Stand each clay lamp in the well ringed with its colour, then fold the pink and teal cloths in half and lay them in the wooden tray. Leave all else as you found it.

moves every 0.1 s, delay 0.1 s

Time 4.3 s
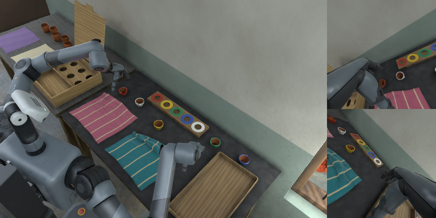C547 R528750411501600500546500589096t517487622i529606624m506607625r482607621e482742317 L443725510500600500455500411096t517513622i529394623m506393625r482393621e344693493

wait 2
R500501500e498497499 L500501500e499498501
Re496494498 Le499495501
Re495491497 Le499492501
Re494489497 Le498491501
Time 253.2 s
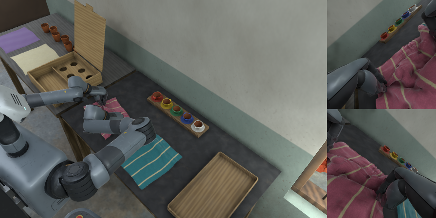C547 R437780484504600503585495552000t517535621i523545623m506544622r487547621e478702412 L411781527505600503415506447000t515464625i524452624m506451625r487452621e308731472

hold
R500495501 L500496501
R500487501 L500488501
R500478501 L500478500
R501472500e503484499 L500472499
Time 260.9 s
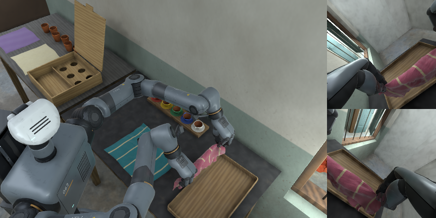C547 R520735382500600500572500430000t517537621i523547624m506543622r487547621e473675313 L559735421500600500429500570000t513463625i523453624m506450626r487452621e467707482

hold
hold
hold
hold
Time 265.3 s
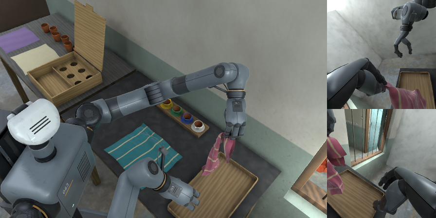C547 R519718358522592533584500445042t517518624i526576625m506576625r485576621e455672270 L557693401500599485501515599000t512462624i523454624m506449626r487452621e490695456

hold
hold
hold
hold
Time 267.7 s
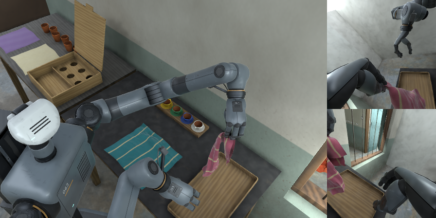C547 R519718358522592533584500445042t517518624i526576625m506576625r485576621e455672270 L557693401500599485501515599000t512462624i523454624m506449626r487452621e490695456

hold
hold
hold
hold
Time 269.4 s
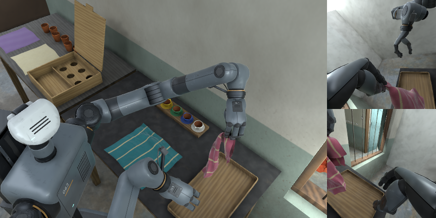C547 R519718358522592533584500445042t517518624i526576625m506576625r485576621e455672270 L557693401500599485501515599000t512462624i523454624m506449626r487452621e490695456

R510499505505497497500t500501500i500499500m500499500r500499500 L499500500500502500500
R517499508510496495500e499508496 L499500499500503500500
R522499511513494493500t500502500r500498500 L499500499500505500500
R526498513515493492500t500506499i500497499m500499499 L499500499500506500500
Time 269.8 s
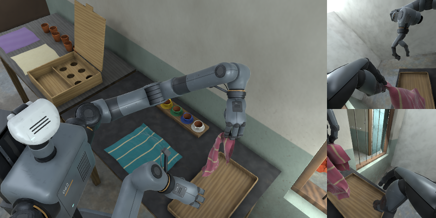C547 R524717361525587543586501450040t517518624i526575625m506575625r485575621e455674269 L557693401499599485505515599000t512462624i523454624m506449626r487452621e490694456

R527499513516493492500t500502500i500498500m500498500r500498500 L499499498500506500500
R527499513516493492500t500504500i500497500m500498500r500498500 L499500499500505500500
R528498514516493492500t500500501i500499500 L499500499500505500500
R528498515517493493500t500503500i500498500m500499500r500498500 L498500499500506500500
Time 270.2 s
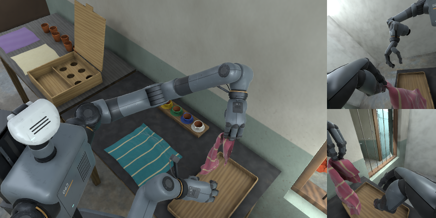C547 R536716368528571564592500460034t517522623i526572625m506573625r485573621e456683267 L557693400498599485513515598000t512462624i523454623m506448626r487452621e492693453

R528499515517493494500t500509498i500494499m500497499r500498500e506526503 L498500499500506500500
R527499514517493494500t500502500i500499500m500499500e507527507 L499500499500505500500
R525499513516493495500t500505499i500498500m500498500r500498500 L499499499500505500500
R520499510513495496500t500497501i500501501m500501501 L498499500500504500500
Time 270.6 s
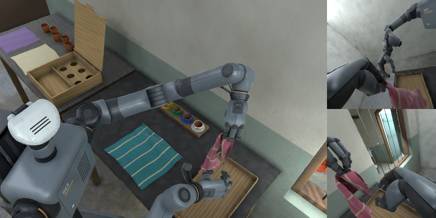C547 R548715375525551582596501470026t517527623i526569624m506571624r485571621e459695269 L556693400497599485521515596000t512462624i523454623m506448626r487452621e493692451

R513500507509497497500t500497500m500499500 L499500500500503500500
R507499503t500496501m500499500
R502499500
hold
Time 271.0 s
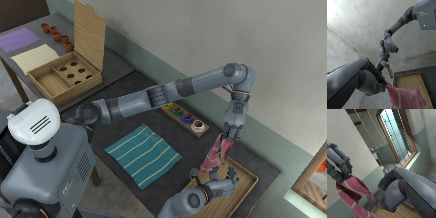C547 R554714377523541588597500475029t517524624i526569625m506570625r485570621e461703272 L556693400496599485525515596000t511462624i523454623m506448626r487452621e493692449

R499500501
hold
hold
hold
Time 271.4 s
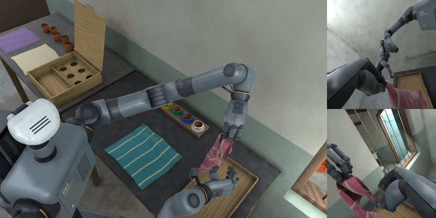C547 R553714377523541588597500474029t517524624i526569625m506570625r485570621e461703273 L556693400496599485525515596000t511462624i523454623m506448626r487452621e493692449

hold
hold
hold
hold
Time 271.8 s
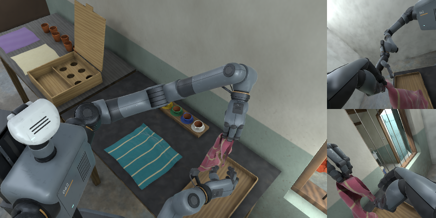C547 R553714377523541588597500474029t517524624i526569625m506570625r485570621e461703273 L556693400496599485525515596000t511462624i523454623m506448626r487452621e493692449

hold
hold
hold
hold
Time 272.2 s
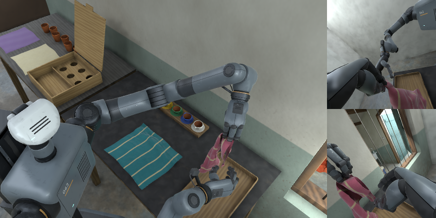C547 R553715377523541588597500474029t517524624i526569625m506570625r485570621e461703273 L556693400496599485525515596000t511462624i523454623m506448626r487452621e493692449

hold
hold
hold
hold
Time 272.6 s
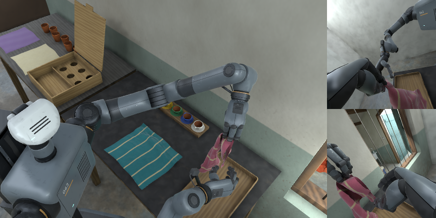C547 R553715377523541588597500474029t517524624i526569625m506570625r485570621e461703273 L556693400496599485525515596000t511462624i523454623m506448626r487452621e493692449

hold
hold
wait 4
R501502503
R502504507t500501500i500499500m500499500r500499500
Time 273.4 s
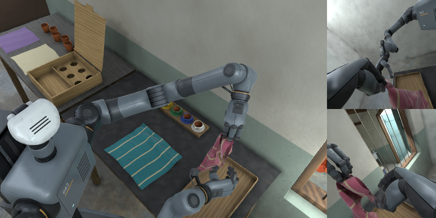C547 R553715377523541588597500474029t517524624i526569625m506570625r485570621e461703273 L556693400496599485525515596000t511462624i523454623m506448626r487452621e493692449

R503507512
R504509515t500502500i500498500m500498500r500498500
R505510517t500505499i500496499m500499500
R505509517t500503500i500498500m500498500r500498500
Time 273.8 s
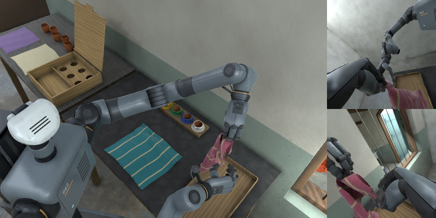C547 R555717382523541588597500474027t517525624i525568625m506569624r485569621e463706277 L556693400496599485525515596000t511462624i523454623m506448626r487452621e493692449

R504509518t500504499i500497499m500499500e507507515
R503509517t500501500i500499500m500498500r500498500e507506515 L499499499
R503507513t500503500i500498500m500499500r501494500
R502504508t500506498i500496499m500498499
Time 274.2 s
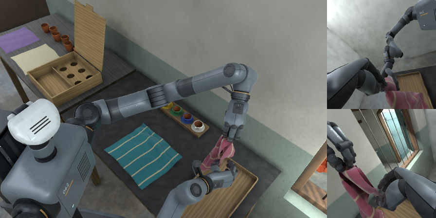C547 R557722390523541588597501475021t517529623i525565624m506567624r486567621e466710283 L556693400496599485525515596000t510460623i523457622m506446627r487452621e493692449

R501502504t500499500i500501500m500499500r500501500
hold
hold
Rt500500501i500498500m500498500r500497500
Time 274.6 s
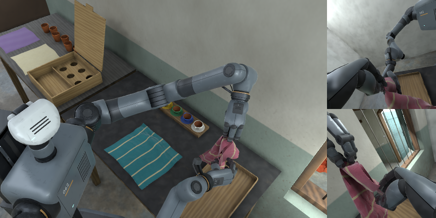C547 R558723392523541588597500474019t517530623i525565624m506566624r486565621e467711286 L556693400496599485525515596000t510460623i523457622m506446627r487452621e493692449

Rt500504500i500496500m500495500r500495500
Ri500496500
Rt500505500i500496500m500495500r500495500
Rt500504500i500496500m500495500r500495500
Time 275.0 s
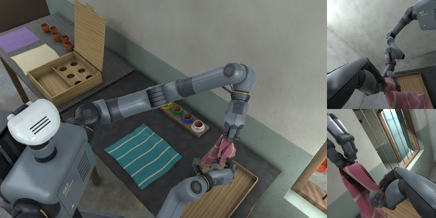C547 R558723392523541588597500474014t517532623i525562624m506562624r486561621e467711286 L556693400496599485525515596000t510460623i523457622m506446627r487452621e493692449

Rt500504500i500496500m500495500r500495500
Rt500504500i500495500m500495500r500495500
Rt500504500i500495500m500495500r500495500
Rt500504500i500495500m500495500r500495500
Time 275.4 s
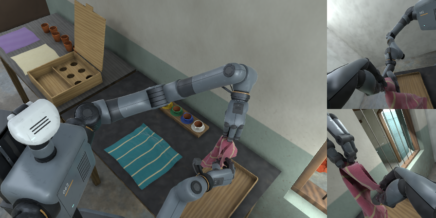C547 R558723392523541588597500474004t517536623i524557625m506556625r487555621e467711286 L556693400496599485525515596000t510460623i523458622m506446627r487452621e493692449

Rt500504500i500495500m500495500r500495500
Rt500504500i500495500m500495500r500495500
Rt500506500i499494499
Rt500507499
